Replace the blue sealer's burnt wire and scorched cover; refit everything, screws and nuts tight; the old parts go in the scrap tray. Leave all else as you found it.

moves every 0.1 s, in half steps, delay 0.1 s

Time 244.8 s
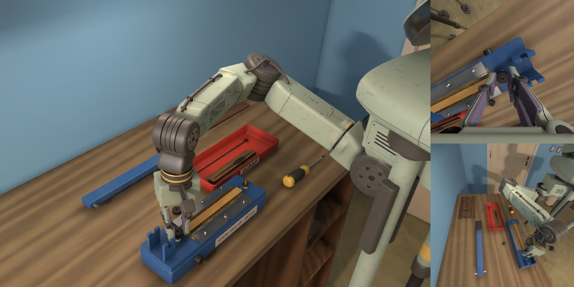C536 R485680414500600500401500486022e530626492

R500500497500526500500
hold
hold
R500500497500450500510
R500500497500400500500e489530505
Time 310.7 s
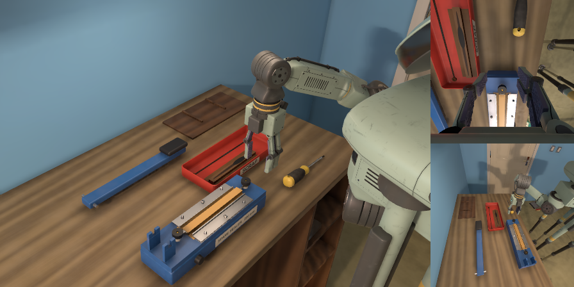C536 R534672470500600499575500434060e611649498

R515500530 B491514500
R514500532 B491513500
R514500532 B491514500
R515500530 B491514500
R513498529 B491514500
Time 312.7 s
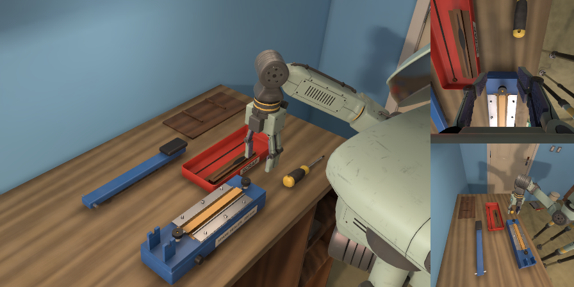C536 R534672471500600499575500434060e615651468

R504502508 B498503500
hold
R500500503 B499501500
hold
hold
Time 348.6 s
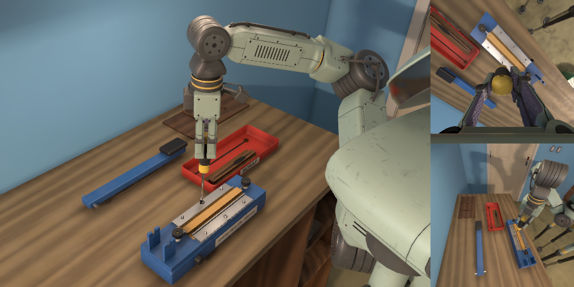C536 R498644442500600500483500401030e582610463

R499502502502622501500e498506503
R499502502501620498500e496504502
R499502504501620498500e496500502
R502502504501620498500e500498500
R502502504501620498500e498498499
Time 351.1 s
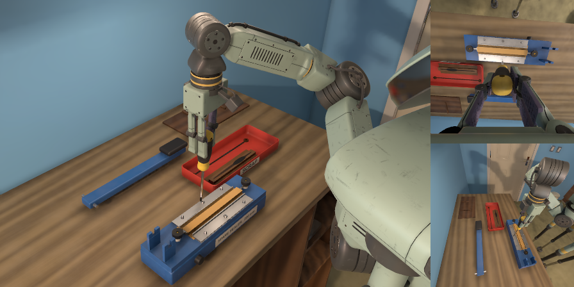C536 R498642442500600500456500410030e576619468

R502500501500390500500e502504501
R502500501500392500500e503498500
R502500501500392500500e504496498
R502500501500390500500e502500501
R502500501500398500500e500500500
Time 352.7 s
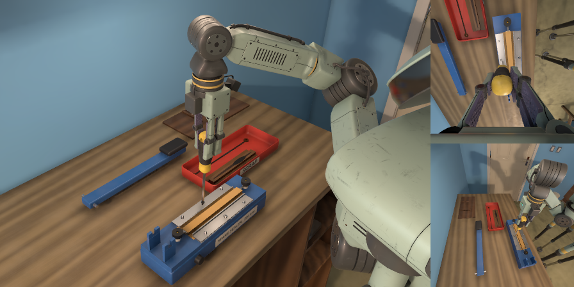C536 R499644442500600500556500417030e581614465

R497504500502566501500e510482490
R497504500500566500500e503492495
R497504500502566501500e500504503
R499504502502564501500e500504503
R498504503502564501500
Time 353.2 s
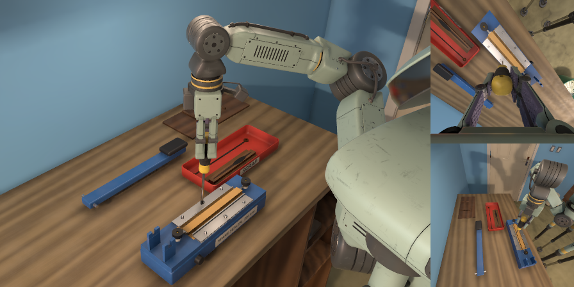C536 R499644442501600500500500400030e581612464

R498504503502568501500e503498500
R499504502504568501500e500502500
R498504503504564501500e498506503
R499504504504566501500e500500500
R499504504504566501500e498504503
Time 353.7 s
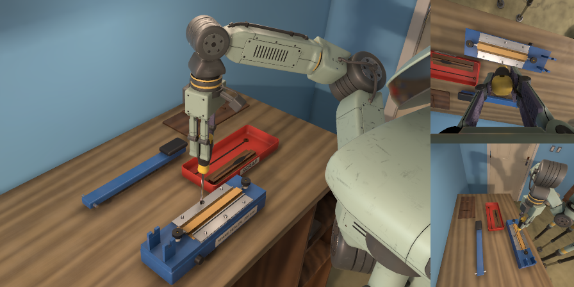C536 R498644442500600499443499418030e581612464

R499504504504566501500
R499504504504566498500e501494496
R499504504504566498500e500496497
R499504504504566498500e496502502
R501504506504568498500e497500500
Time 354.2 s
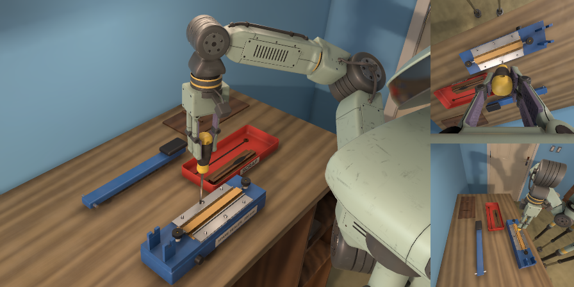C536 R498644442500600498407499464030e581612464

R502504504504566498500
R502504504504564498500e500496497
R502504504503566495500e496498499
R502504504503566495500e492502501
R502504504502566497500
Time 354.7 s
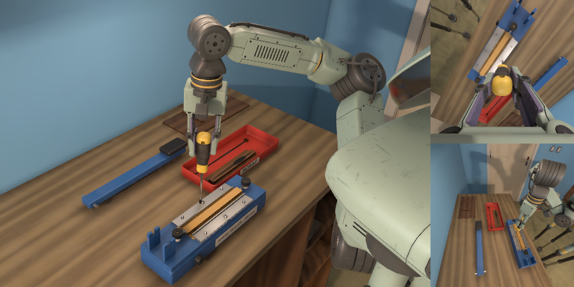C536 R498644442499600499403499523031e581613464

R502504504502566497500
R503504502502566497500e503484490
R503504502502562497500e496496499
R503504502501538496500
R503504502501514496500
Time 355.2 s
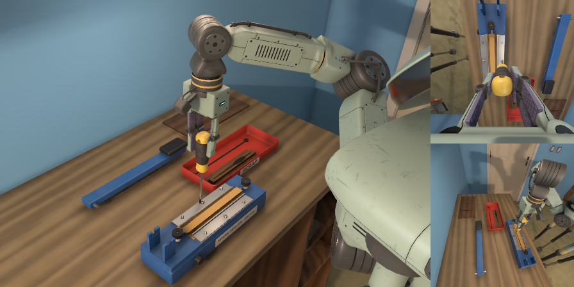C536 R498644443498600499430499571031e583610463

hold
hold
R502496501501492496500
R502490501501478496500
R503490500502444497500
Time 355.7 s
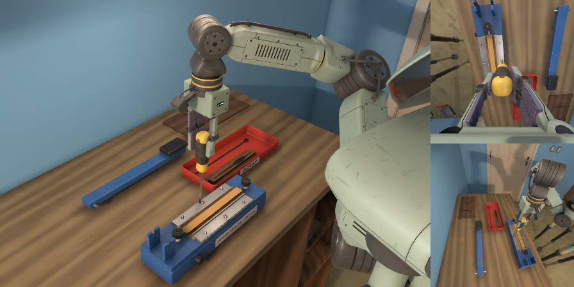C536 R498643443499600499428500570030e582611463

R501496498502410497500
R500500497501392498500
R498502499500390500500e480530515
R501500498500392500500e497502500
R501500498500392500500e498498499
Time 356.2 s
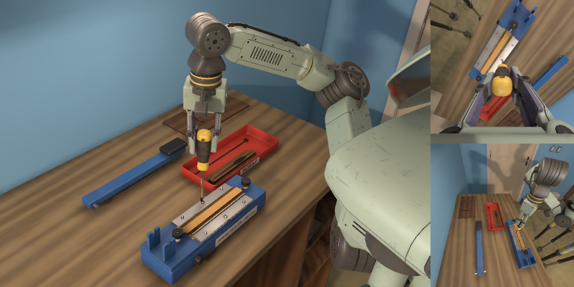C536 R498643443500600500400500491031e576619468

R501500498500390500500e499502502
R501500498500390500500e501498498
R501498498500392500500e502494497
R501500498501390498500e500500500
R502500501501392498500e502502501
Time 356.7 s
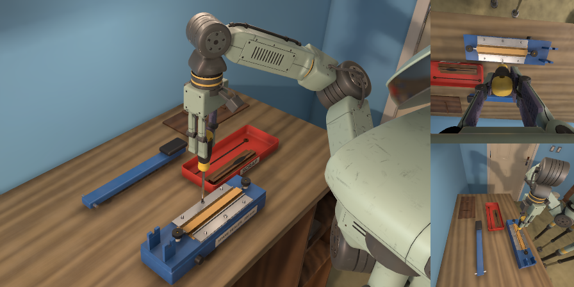C536 R498642442500600500456500410030e576619468

R502500501500390500500e506498499
R502500501500392500500e506498499
R502500501500390500500e502502501
R502500501500390500500e502504501
R500500500500398500500e504496498
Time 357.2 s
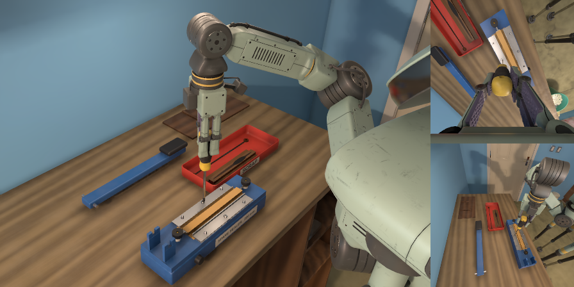C536 R499643442500600500554500416030e577620468

R500506500500438500500e507494497
R500512500500478500500
R500514500
hold
hold
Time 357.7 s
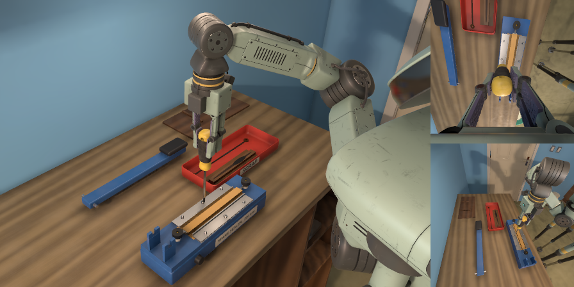C536 R499643442499600500582501442030e578619468

R499514502500528500500
R499514502500554500500e519478487
R499514502500566500500e523470482
R498514499500566500500e521468481
R497514500498566499500e509486491
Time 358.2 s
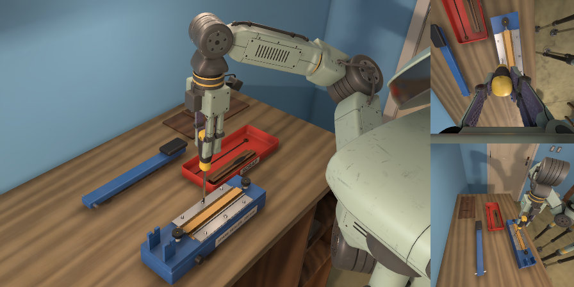C536 R499643442499600501551501414031e581612464

R499514502498566499500e503500500
R499514502498566499500e504498498
R500514500498566499500e500504503
R500514500498564499500e500504503
R500514500498564499500e495510507
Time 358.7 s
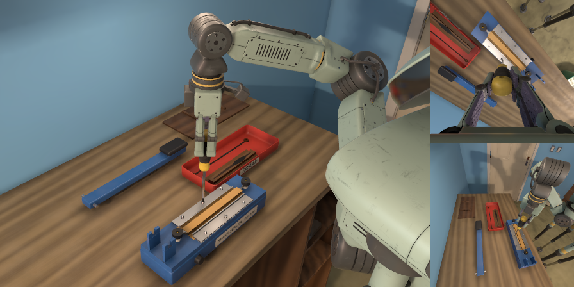C536 R499643442499600501493501400031e582611463

R500514500498566499500e499502502
R497514500500566497500e499502502
R499514502498566499500e499504502
R499514502498566499500e497510505
R500514500498568499500e498508506
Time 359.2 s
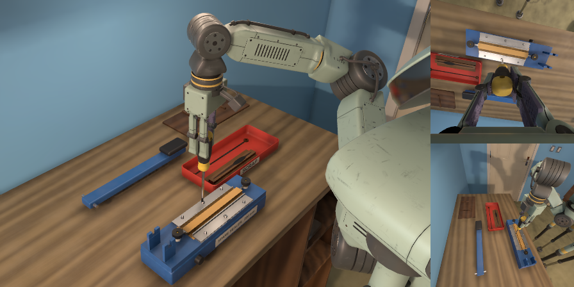C536 R498643442499600501438500421031e581611463

R500514500498566499500e503498500
R499514502498566499500e500506503
R499514502498566499500e500506503
R499514502498566499500e497512508
R499514502497566500500e503510507
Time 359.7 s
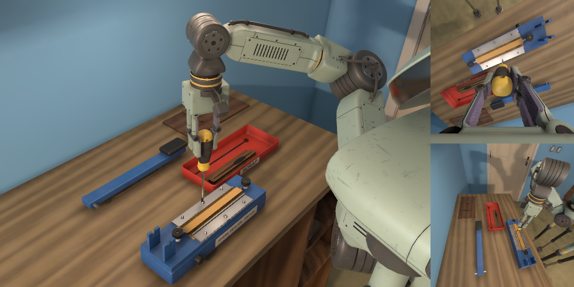C536 R498643442500600501405501469031e581611463

R499514502497566500500e500514507
R499516502500566500500e504504501
R499516502500568500500e505506503
R500516503500566500500e505506503
R499516504499566502500e508500499
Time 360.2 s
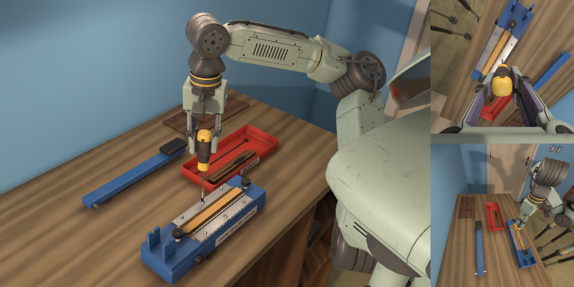C536 R498643442500600500404500529031e581611463

R498516503500566500500e505506503
R499514502500566500500e504500501
R499514502500562500500
R500514503500540500500
hold
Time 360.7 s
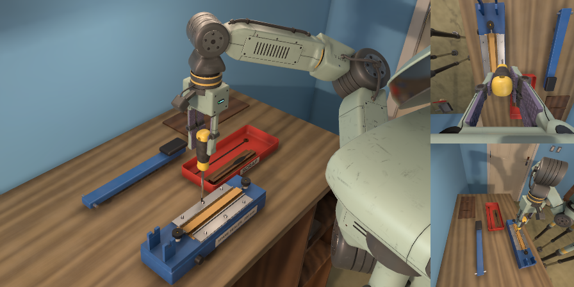C536 R498643443500600500431500572031e582608462

hold
R499508502500494500500
R500500500500478500500
R500500500500444500500
R498500499500410500500
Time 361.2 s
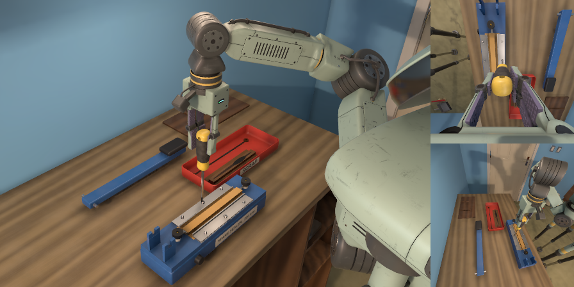C536 R498643443500600500418500557031e581612464

R498500499501396498500e467550528
R500500497501392498500e478532516
R501500498500390500500e490514507
R501500498500392500500e498504503
R501500498500390500500e503498500
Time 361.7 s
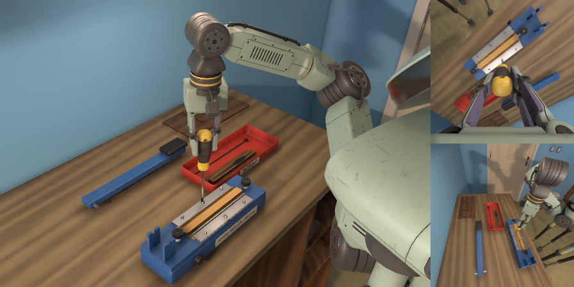C536 R498643442500600500408500461031e576619468

R501500498500390500500e504496498
R501500498500392500500e503500500
R501500498500390500500e500502500
R502500501500390500500e503498500
R502500501500388500500e504496498
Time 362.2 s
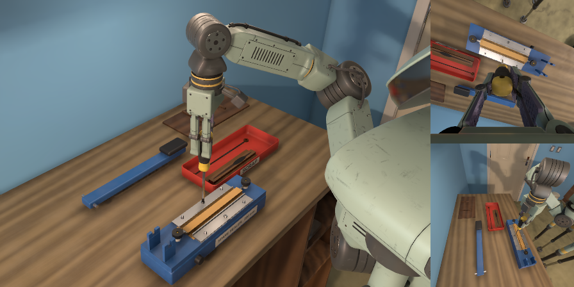C536 R498643442500600500486500401031e577619468

R502500501500392500500e502502501
R502500501500390500500e499504502
R502500501500390500500e503498500
R502500501500396500500e503498500
R500506500500436500500e507496497
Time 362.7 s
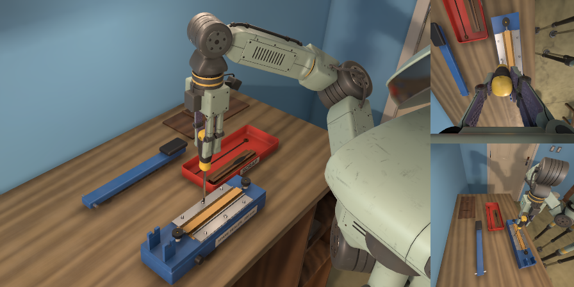C536 R499643442500600500575500434031e577619468

R500514500e511494495
Re510496497
R499514502500500500500
hold
hold
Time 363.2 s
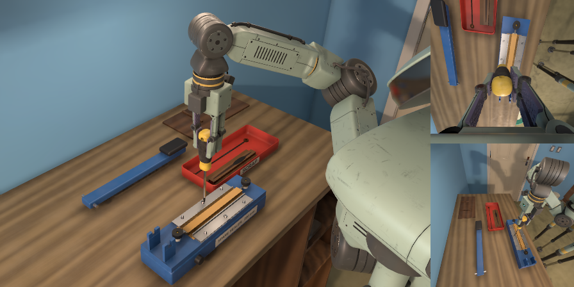C536 R499643442500600500582500443031e578617467

R499514502500528500500
R497514500500554500500e517478487
R498514499500564500500e520470482
R498514499500566500500
R499514502500568500500e507496497
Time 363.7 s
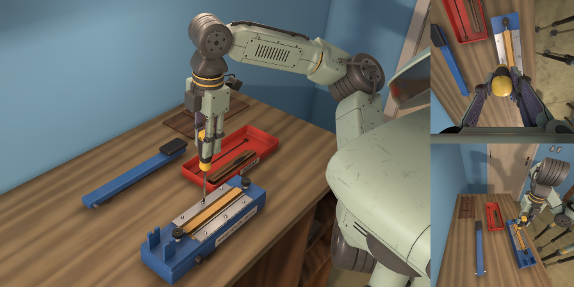C536 R499643442499600501551501414031e582611463

R499514502498566499500e500506503
R499514502498566499500e497512508
R498514499500566500500e504502501
R497514500498564499500e502502501
R499514502498566499500e502504501
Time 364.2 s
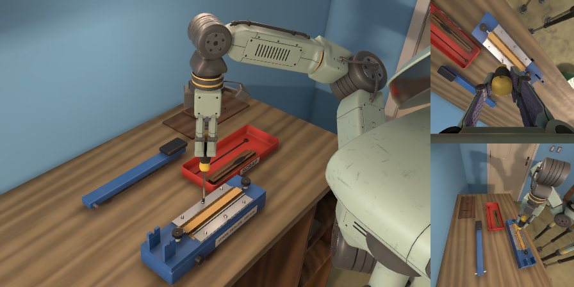C536 R499643442500600501493501400031e581611463

R499514502498566499500e500510507
R499514502499566502500e501510506
R499514502499566502500e506500499
R497514500498566499500e502506504
R497514500498566499500e499506504
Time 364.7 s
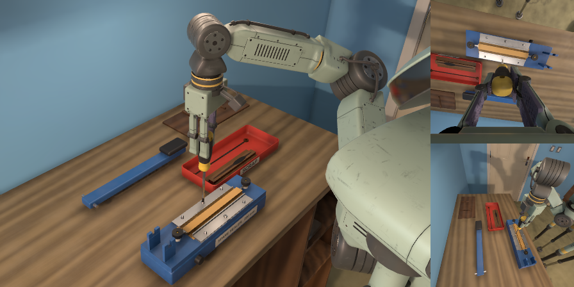C536 R498643442500600501438501422031e581611463

R499516502498566499500e500512507
R499514502499566502500e506504502
R499514502499566502500e503504502
R499514502498566499500e503506502
R499514502498566499500e500512507
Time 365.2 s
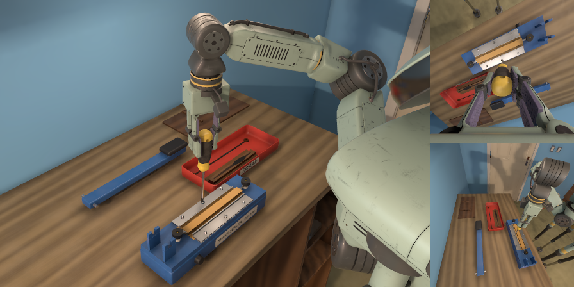C536 R498643442500600501405500470031e581611463

R499514502498566499500e501510506
R499516502498566499500e507500500
R500516500500566500500e505506503
R502514501500566500500e504508505
R500514503497566500500e500514507
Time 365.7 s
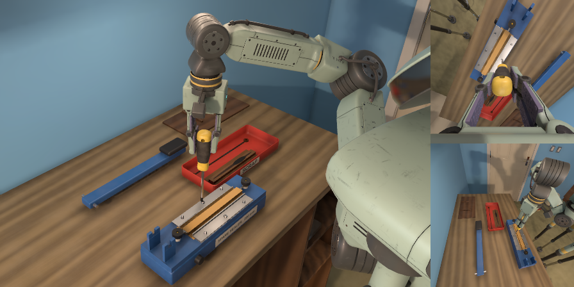C536 R498643442500600501404499529031e581611463

R500514503497566500500e504504501
R499514502498564499500e511486491
R499514502498562499500e514476483
R499514502498540499500
hold
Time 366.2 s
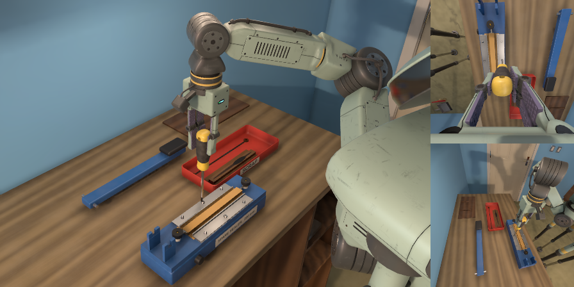C536 R498643443500600500431500572031e583607461

hold
R500508500500494500500
R500500500500480500500
R500500500500444500500
R500500500500410500500
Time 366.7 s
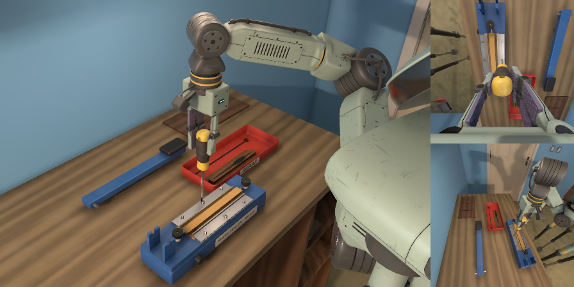C536 R498643443500600500418500557031e581610463

R500500497501394498500
R500500497501392498500e471542523
R500500497500390500500e485520511
R501500498500390500500e499502502
R501500498500392500500e502494497
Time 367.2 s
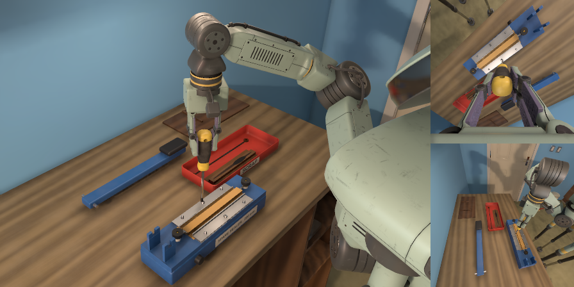C536 R498643442500600500408500462031e576619468

R501500498501390498500e500500500
R500500500500392500500e499502502
R501500498500390500500e503498500
R503500500500390500500e504496498
R502498501500392500500e503500500
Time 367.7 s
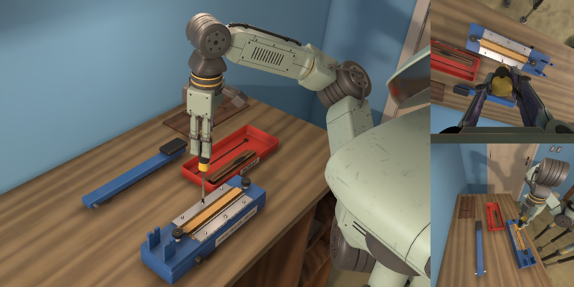C536 R498643442500600500485500401031e577619468

R502500501500392500500e500502500
R502500501500390500500e503500500
R502500501500390500500e503498500
R502500501500398500500e498506503
R500508500500436500500
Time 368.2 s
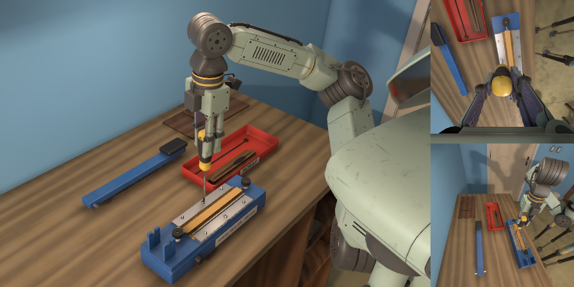C536 R499643442500600500575500434031e577620468

R500514500
R500514500
hold
hold
R499514502500528500500e512488494
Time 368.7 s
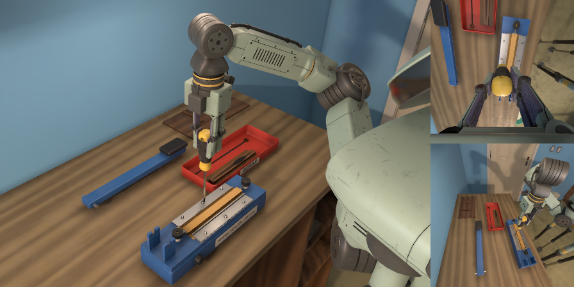C536 R499643442499600500582501442031e576621469

R497514500500554500500e519474487
R497514500500564500500e520472485
R497514500500566500500e519472484
R499514502500566500500e520472482
R499514502500566500500
